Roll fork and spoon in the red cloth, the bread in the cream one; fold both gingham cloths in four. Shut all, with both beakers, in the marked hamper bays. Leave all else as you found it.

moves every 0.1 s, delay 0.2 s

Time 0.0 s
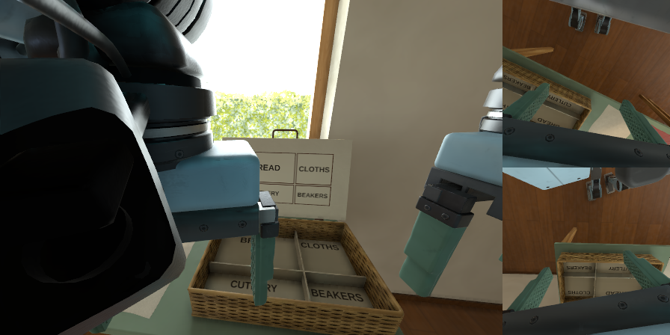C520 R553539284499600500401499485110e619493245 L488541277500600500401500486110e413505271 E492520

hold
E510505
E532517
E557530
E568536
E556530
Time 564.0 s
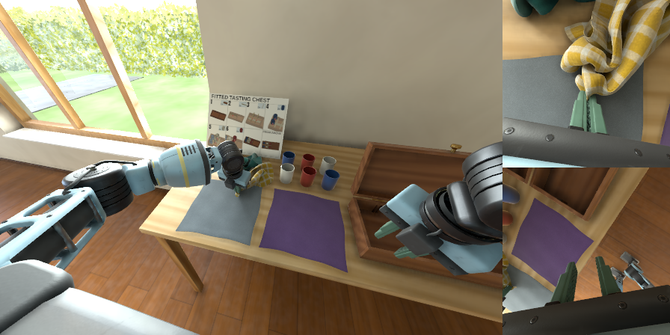C540 R568585294506597523551517416030e632547247 L488631370506597524591505459002e420571316 E514540

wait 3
L500496499
L500490499
L500484499
L500481499e498488502
L501480498
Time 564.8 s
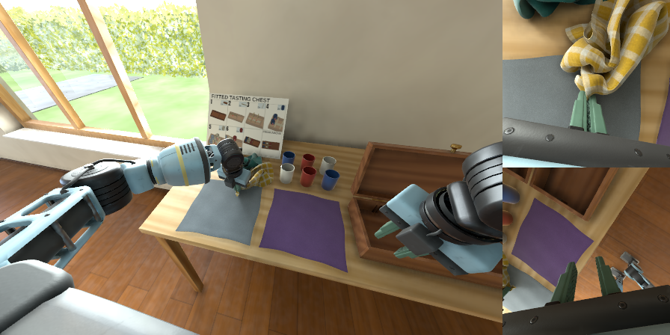C540 R568585294506597523551517416030e632547247 L488629370506597524591505459002e420571316 E514540

L501480498
L501481498
L501480499
L501480499
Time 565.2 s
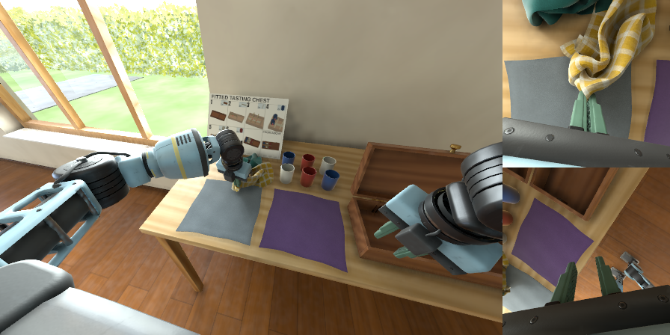C540 R568586294506597523551517416030e632547247 L489620369505597524591505459002e419566317 E514540

L501479499
L501480498
L501480498
L501480498
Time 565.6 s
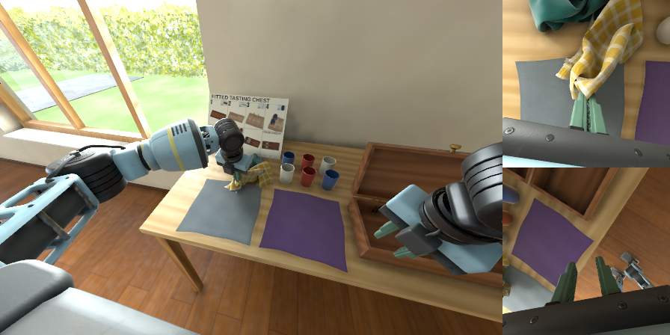C540 R568586294506597523551517416030e632547247 L489612369505597524591505459002e418563317 E514540

L501481499
L501484499
L501488499
L501493500
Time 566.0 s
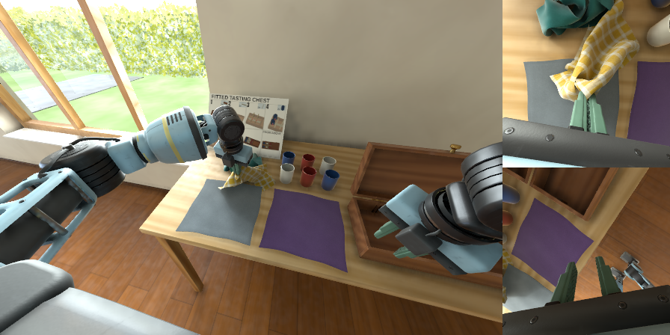C540 R568586294506597523551517416030e632547247 L489603368505597524591505459002e418559318 E514540

hold
L500500500
hold
hold
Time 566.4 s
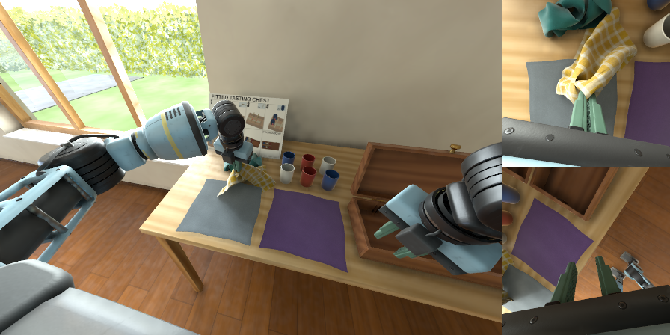C540 R568586294506597523551517416030e632547247 L490601368505597524591505459002e419558318 E514540

hold
L502496503
L504491507
L507486510
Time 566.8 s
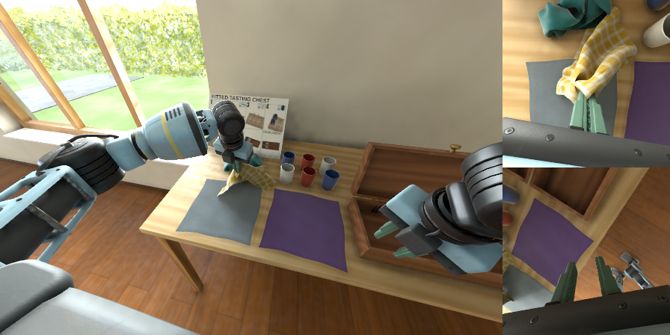C540 R568586294506597523551517416030e632547247 L490601368505597524591505459002e419558318 E514540

L508484512
L509483513
L509482513
L509482513
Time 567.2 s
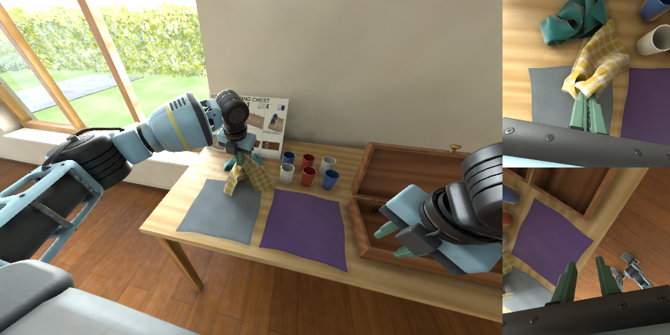C540 R568586294506597523551517416030e632547247 L492596372505597524591505459002e423555319 E514540

L509481513
L508482512
L507480511501500500500
L506480510
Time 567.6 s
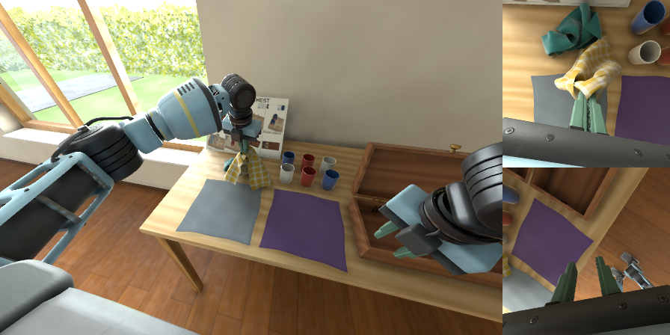C540 R568586294506597523551517416030e632547247 L496587378505597524591505459002e431550320 E514540

L506479510
L506479510
L506478509
L505479508
